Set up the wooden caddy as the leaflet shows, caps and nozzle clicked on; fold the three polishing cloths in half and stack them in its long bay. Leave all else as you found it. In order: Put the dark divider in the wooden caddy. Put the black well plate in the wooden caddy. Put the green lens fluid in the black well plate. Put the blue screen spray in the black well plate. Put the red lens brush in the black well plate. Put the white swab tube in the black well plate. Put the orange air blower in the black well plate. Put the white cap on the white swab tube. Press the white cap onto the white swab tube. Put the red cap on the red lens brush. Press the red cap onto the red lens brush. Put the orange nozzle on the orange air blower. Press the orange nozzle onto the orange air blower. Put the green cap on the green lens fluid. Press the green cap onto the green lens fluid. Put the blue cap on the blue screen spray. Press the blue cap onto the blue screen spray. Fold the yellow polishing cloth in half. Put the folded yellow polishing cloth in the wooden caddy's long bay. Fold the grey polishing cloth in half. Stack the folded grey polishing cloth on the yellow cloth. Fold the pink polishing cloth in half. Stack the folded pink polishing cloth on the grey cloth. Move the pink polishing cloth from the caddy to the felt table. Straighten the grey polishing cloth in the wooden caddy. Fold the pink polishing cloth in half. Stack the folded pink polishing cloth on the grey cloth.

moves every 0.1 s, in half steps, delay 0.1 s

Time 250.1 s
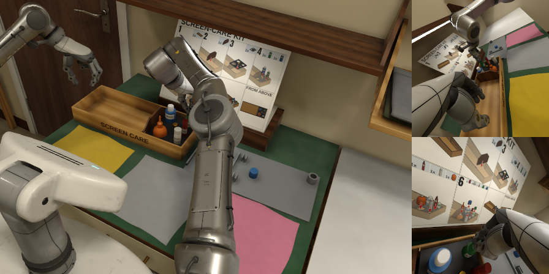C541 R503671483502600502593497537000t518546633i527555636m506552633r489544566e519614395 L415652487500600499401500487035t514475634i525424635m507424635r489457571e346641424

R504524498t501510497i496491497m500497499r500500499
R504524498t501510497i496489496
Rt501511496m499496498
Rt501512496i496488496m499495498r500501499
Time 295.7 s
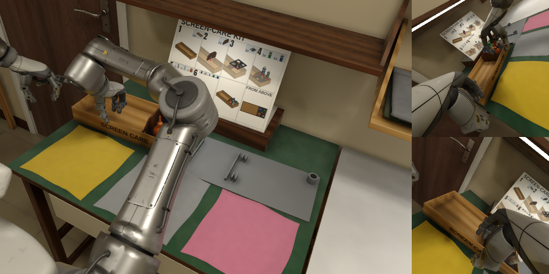C541 R441664458500600501535499594043t514521634i526580635m507580635r489544571e504598385 L386663472500600500415499447043t514479634i525420636m507419635r489457571e294640414

R489522434 L528524454502470499500
R489522434497498499500 L526526455502470499500
R489524434497498499500 L526530455500470500500
R490530442500496500500 L522536460498472501500
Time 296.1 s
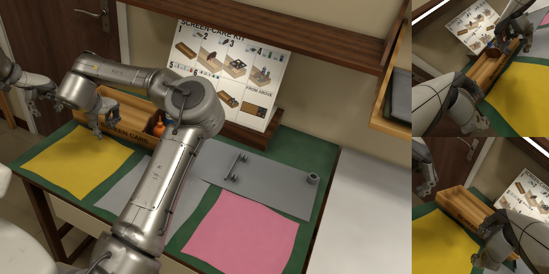C541 R438669444500600500533500594043t514521634i526580635m507580635r489544571e506596383 L391669463500600500429500429043t514479634i525420636m507419635r489457571e293642414

R493536451 L518540468500476500500
R494544466 L515546476500484500500
R496550478 L509548484
R499552490 L504550492
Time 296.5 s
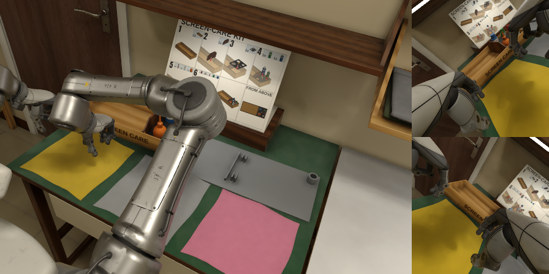C541 R437676436500600501532499595043t514521634i526580635m507580635r489544571e507598384 L395677457500600500440500420043t514479634i525420636m507419635r489457571e295646416

R501550496 L501548497
R501540497 L501540497
R501526497 L501526497
R501512496 L501512497
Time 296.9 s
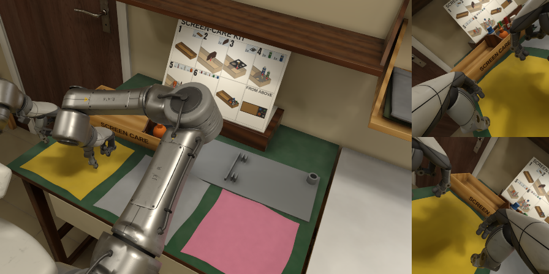C541 R436688435500600500532500595043t514521634i526580635m507580635r489544571e505604387 L395688456500600500440500420043t514479634i525420636m507419635r489457571e294653415

hold
hold
hold
R502502499 L501502497
R502506499 L501504497
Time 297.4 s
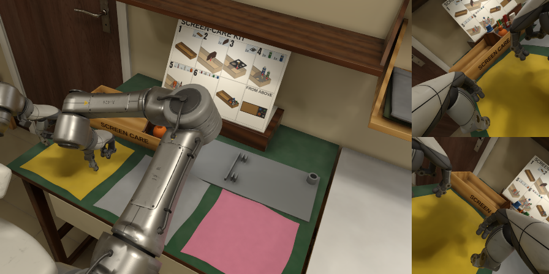C541 R436689435500600500532500595043t514521634i526580635m507580635r489544571e505604388 L395689456500600500440500420043t514479634i525420636m507419635r489457571e294654415

R501510497 L501510497
R501512497 L499512498
R499514498 L499514498
R499514498 L501514497
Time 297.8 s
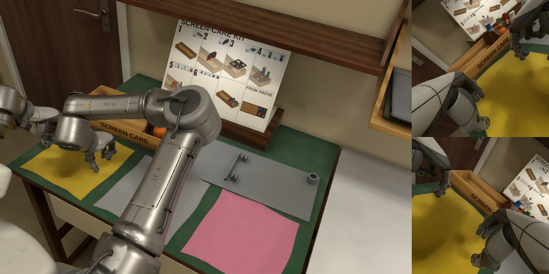C541 R436691435500600500532500595043t514521634i526580635m507580635r489544571e505605388 L395691456500600500440500420043t514479634i525420636m507419635r489457571e294655415

R501514497 L501514497
R501514497 L501514497
R501510497 L501510497
R501506497 L501504497
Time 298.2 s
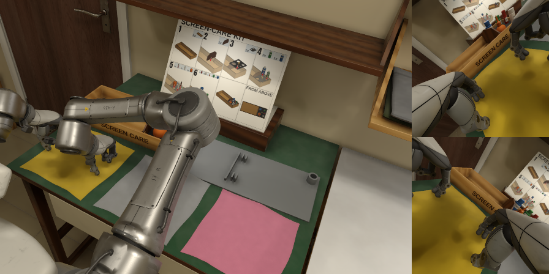C541 R436695435500600500532500595043t514521634i526580635m507580635r489544571e504608390 L395695456500600500440500420043t514479634i525420636m507419635r489457571e294657414

L501500497
hold
hold
R501500497 L499500498
R501502497 L499502498
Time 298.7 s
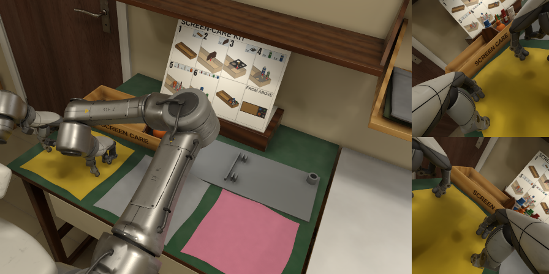C541 R436695435500600500532500595043t514521634i526580635m507580635r489544571e505608390 L395695456500600500440500420043t514479634i525420636m507419635r489457571e294658414

Rm501501500
R501504497 L501504497
Rt500499500
hold
hold
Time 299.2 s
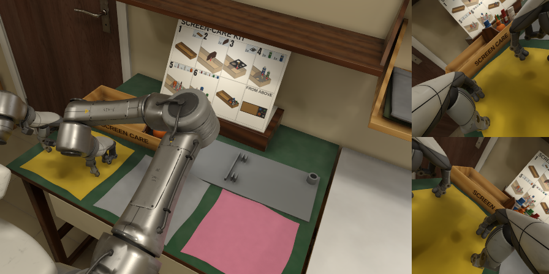C541 R436695435500600501532500595043t514521634i526581635m507581635r489544571e504608390 L395695456500600500440500420043t514479634i525420635m507419635r489457571e294658414

Rt500500501 Lt500496500i500501500m500501500
Rt500507500i499497500m499497500r500500499 Lt501490498i500504499m500504499r500500498
Rt501513498i499493499m499494499r500500497 Lt501484497i500507499m500507498r500500497
Rt501518496i499491499m499491498 Lt501485497i499507499r500500497
R502504499500500500500t501515497r500500497 Lt500494499m500503500r500500497
Rt500505499m500497500r500500497 Lt498512502i500498501m500496502r500500503
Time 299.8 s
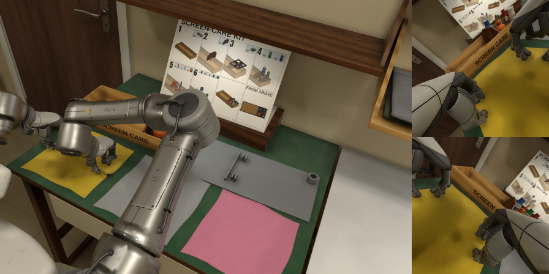C541 R436695435500600500532500595021t516537631i525575635m506573633r489544568e505608390 L395696457500600500440500420023t516464632i525423635m507426634r489456568e294658414

Rt499498501i500497500 Lt498512502i501499501m500497502
Rt498495501i500498500m500501501r500500499
Rt498492502i500501500m500503501r500500503
Rt498490502i500502500m501505501r500500505
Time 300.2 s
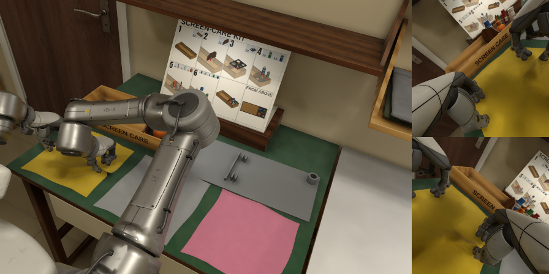C541 R436695435500600501532499595026t516532633i525575635m506573634r489544567e505608390 L395695456500600500441500420035t514475634i526423635m507424635r489457571e294658414

Lm500499500
Rt499492501i500502501
Rt499492501m500502501 Lt500501501
Rt499496501i501501501m500500501 Lt500500501i500502500m500501500
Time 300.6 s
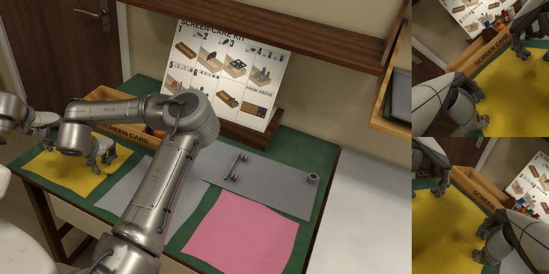C541 R436695435500600500532500595033t515527634i525576635m507576635r489544571e505608390 L395695456500600500441500420036t514475634i526423636m507423635r489456571e294658414

Ri501500500 Lt500497500
Rt500505500i500498500m500498500 Lt501490498i499506499m500505499r500500497
Rt501511498i499495499m500495499r500500497 Lt501483496i499510498m500508498
Rt501516496i499492498m499493497 Lt501485496i499510498m500508498r500500497
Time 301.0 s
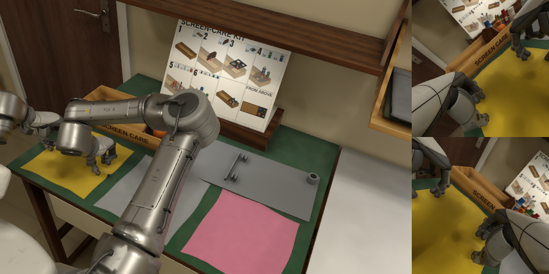C541 R436695435500600500532500595033t515527634i526575635m507576635r489544571e505608390 L395695456500600500441500420028t515469633i526424635m507426635r489456570e294658414

Rt501517495i499491498m499492497r500500497 Lt500490497i499509498m500506498r500500497
Rt500508498i499493499m500496499r500500497 Lt498512503i500498501m500496502r500500503
Rt499500501i500497500m500500501r500500497 Li501496502
Rt498499501i500497500m500500501r500501497 Lt498510503i501497501m500496502
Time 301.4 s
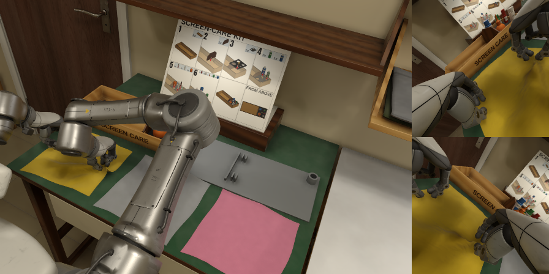C541 R436696435500600501532500595011t517542631i525570634m507568633r489544566e505608390 L395696456500600500440500420021t516467633i525430635m507429635r489457570e294658414

Rt499500501i500496500m500499501r500501497 L499502498t499503501
Rt499502500m500497500r500501497 Lt500500501i500500501m500501501
Rt499503499i499495499r500501497 Lt500497500i499500500m500501500
Rt499501500 Lt501490498i499504499m500504499r500500498
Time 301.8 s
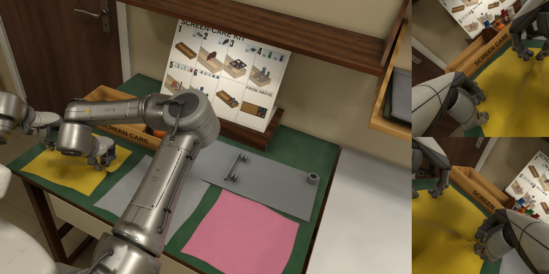C541 R436695435500600501532499595009t517542632i525568635m506566634r489545562e505608390 L395695456500600500440500420023t515469634i526429635m507429635r489456571e294658414

Rt499498501i500497500r500501498 Lt501483495i499508498m500507497r500500497
Rt499496502m500501501r500501500 Lt501485496r500500497
Rt499499501i500497500m500500501r500500501 Lt500490497m499505499r500500497
Rt499500500 Lt499495499i499505499r500500497
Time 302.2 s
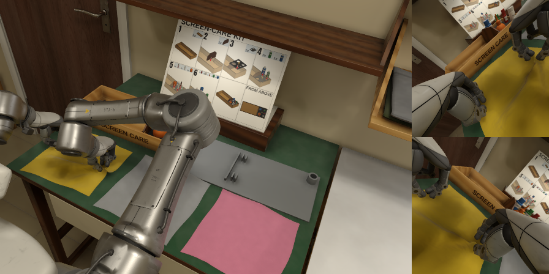C541 R436695435500600501532499595010t517540633i526566635m506566634r489546561e505608390 L395696456500600500440500420002t518454630i525435634m507436633r489456568e294658414

Rt500505498i499495499m500497499 Lt498512504i501497502m500496503r500500503
Rt500507498i499494499m500496499 Lt498512504i501496501m501496502
Rt500510497i499493498m500494498r500500499 Lt498505502i500499501m501500501r500500503
Rt500508497i499493498r500501499 Lt499502501i500499501m500500501r500500502
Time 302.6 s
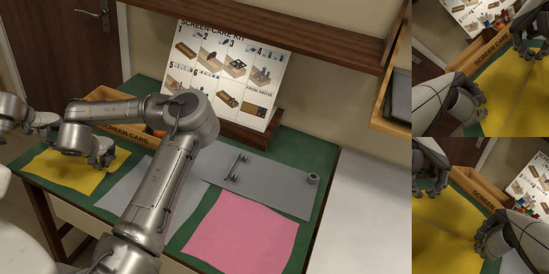C541 R436695435500600501532500595000t518547631i525563635m506562633r489546562e505608390 L395696456500600500440500420010t517461633i525435634m507435634r489456571e294658414

Rt500507498i499494498m500496499 Lt500501501i500498501r500500501
Rt499504499r500501499 Lt500493498i500502499m500503499r500500499
Rt499503499m500499500 Lt501486496i499505499m500506498r500500497
Rt499500500i500497499 Lt501486495i499506498m500506497r500500497
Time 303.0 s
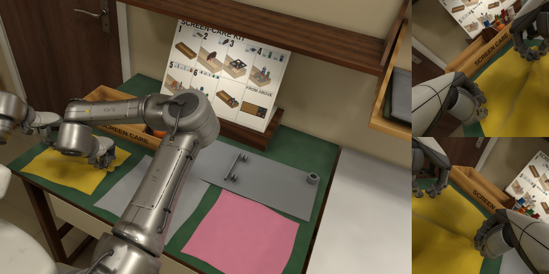C541 R436696435500600500532500595000t519549631i525561634m506559633r489547561e505608390 L395696456500600500440500420006t517458633i525436635m507437634r489456570e294658414

Rt499504499i500495499m500498499 Lt500490496i499506498m499505498r500500497
Rt499505498i499494499m500497499 Lt499495498i499505498r500500497
Rt500506498 Lt498511504i501497501m500496503r500500503
Rt500506498i499494498m500497499 Lt498510504i501501501m501498503
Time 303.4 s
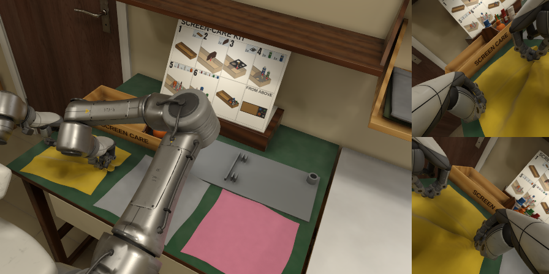C541 R436695435500600500532500595000t519550631i525560635m507558632r489547560e505608390 L395696456500600500440500420000t519451631i525438634m506441633r489457567e294658414

Rt500506498 Lr500500504
Rt500506498i499494498 Li500502501
Rt500506498 Lt500495499i499500500m500501500
Rt499505498i499494498m500498500 Lt501488497i499503499m499505498r500500497
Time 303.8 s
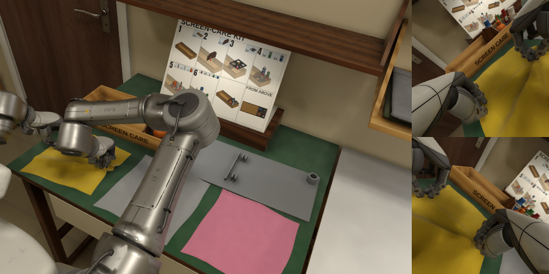C541 R436695435500600500532500595000t519551631i525560635m507557632r489547560e505608390 L395695456500600500441500420002t517458634i526439635m507441635r489457571e294658414

Rt500506498 Lt501484494i499506497m499507496
Rt500506498i499493498m500498500 Lt501488495m500506497r500500497
Rt500506498 Lt500491496i499506498r500500497
Rt500507497m500498499 Lt499506503i500501501m501499502r500500503
Rt500507497i498493498m500498499 Lt499505503i500502501m500501502
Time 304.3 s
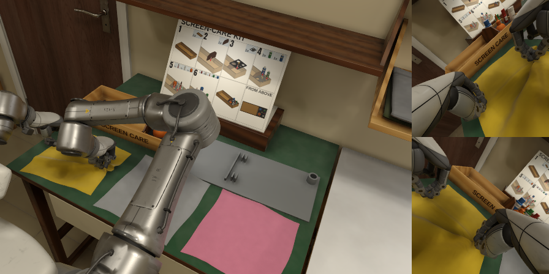C541 R436695435500600500532500595000t519551631i526560635m507556633r489547560e505608390 L395696456500600500441500420000t519449631i526439635m507444633r489457567e294658414

Rt500507497 Lt499503503i500503501m500502502
Rt500507497 Lt500499501i500505500m500504501
Rt500507497i499492497m499498499 L501502496t500497500i500506499m500504500
R499500498t500507497 L501500496i500507499
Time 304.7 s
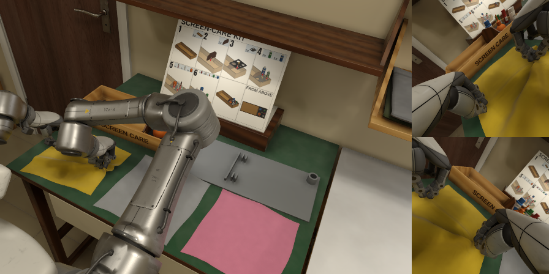C541 R436695435500600501532500595000t519551631i525560635m507555632r489547560e505608390 L395695457500600500441500420000t518453635i526442636m507446636r489457571e294658414

R499498498t500507497 L501496496i499507499
R499494496t500507497 L498490494t501495499i498503499m499503499
R501490496t500507497 L497488491t500497499i499500499m500501499
R501488497t500507497 L495490487t499505500i501493500m500492500
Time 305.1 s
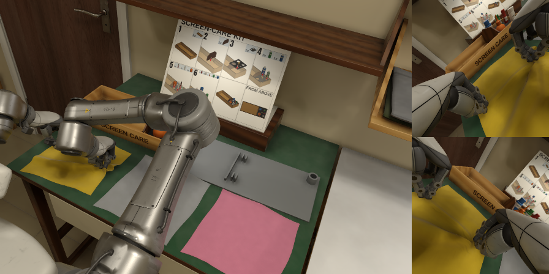C541 R436695435500600500532500595000t519551631i526559635m506555632r489547560e505607389 L395694456500600500440500420000t518454635i526444636m507447636r489457571e294656414

R501488497t500507497 L494492483t498514500i502487500m500483500
R501488497t500507497 L494494483t497517500i500485500m501482500
R501490497t500507497 L498494484500502500500t498513499i499489500m500488500e501528496
R501492497t500507497 L500496489e517588500
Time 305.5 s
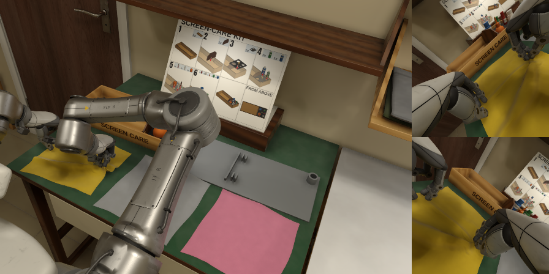C541 R436693435500600500532500595000t519551631i526559635m506555632r489547560e505606389 L393693453500600500440500420021t516467635i527430636m507430636r489457571e292657412

Rt500507497 L495498493500500500500e523604498
Rt500507497 L495500498500498500500e516566498
Rt500507497
R501498497t500507497 L501498497
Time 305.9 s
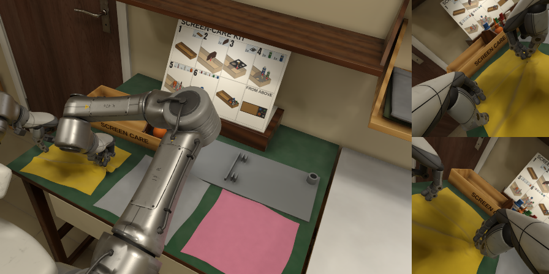C541 R436692435500600500532500595000t519551631i526559635m506555632r489547560e505606389 L393693452500600500440500420027t515471634i526427636m507428636r489457571e295670411

Rt499493503i499498500m501503503r500496511
Rt499495503i499496500m501501503 L503500497e516534503
Rt499496503i499495500m501500502r500498509 L503500497502500499500e542592500
Rt500500502i500494500m500496501 L506500500506502498500e581652495
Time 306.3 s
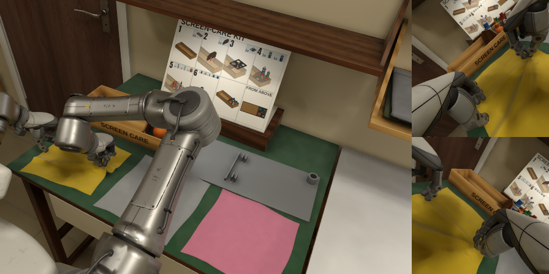C541 R436692435500600500532500595000t518546634i526558636m507556635r489543570e505606389 L393693452500600500440500420027t515471634i526427636m507428636r489457571e299679412

Rt500503501i500494499m500495500 L502504499508502497500e632692483
Rt500504500i499497499m500499500 L499510496504498499500e639668478
Rt501511496i498493498m500495497r500500498 Le584586485
Rt502518493i497490496m499492495r500500497
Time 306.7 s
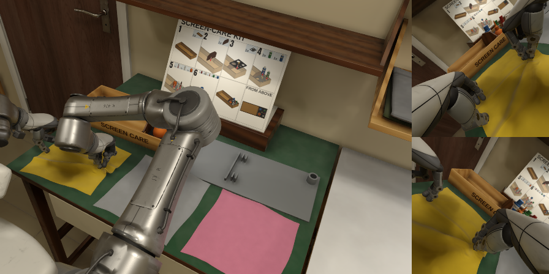C541 R436692435500600500532500595000t518546636i526556636m507554636r489543571e505606389 L393694452503600503440505420027t515471634i526427636m507428636r489457571e321709408

Rt502520492i496488496m499490495r500500497
Rt502519493i496489496r500500497
Rt502518493r500500497 L501498497500500500500
Rt502518493r500500497 L501498497
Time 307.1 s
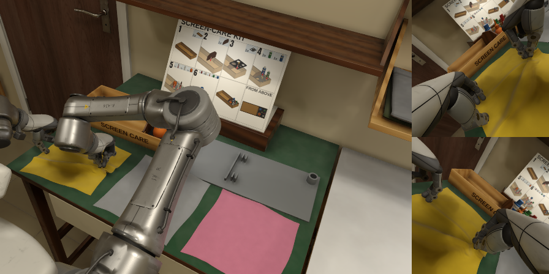C541 R436692435500600500532500595000t518548635i526555636m508552635r489544568e505606389 L393694452502600503441504420027t515471634i526427636m507428636r489457571e321709408

Rt502519493i497489496r500501497
Rt502519493r500501497
Rt502519493r500501497
Rt502520493i496489496r500501497
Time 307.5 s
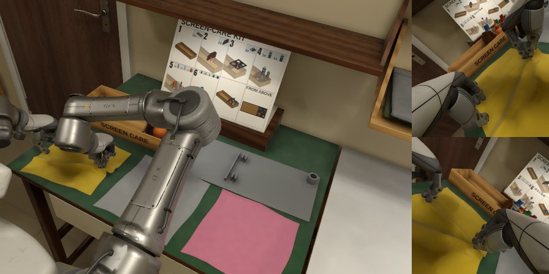C541 R436692435500600500532500595000t518547635i527554636m508552635r489544564e505606389 L393694452503600503440504420027t515471634i526427636m507428636r489457571e321709408

Rt502520493
Rt502520493r500501498
Rt502520493m498491496r500501499
Rt502520492r500501499
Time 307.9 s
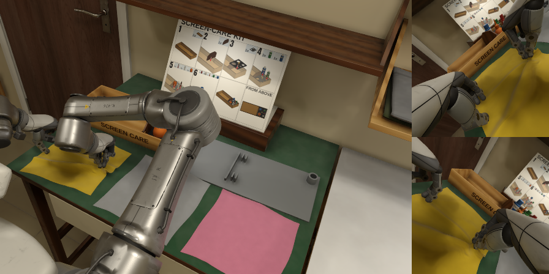C541 R436692435500600500532500595000t518548635i527554636m507552635r489546560e505606389 L393694452503600503440504420027t515471634i526427636m507428636r489457571e321709408

Rt502520492
Rt502520492m499492495
Rt502520492
Rt502520492
Rt502519493
Rt502519493
Rt502519492
Rt502519492
Rt502519492
Rt502519493
Rt502519493
Rt502519493
Rt502519492
Rt502519492
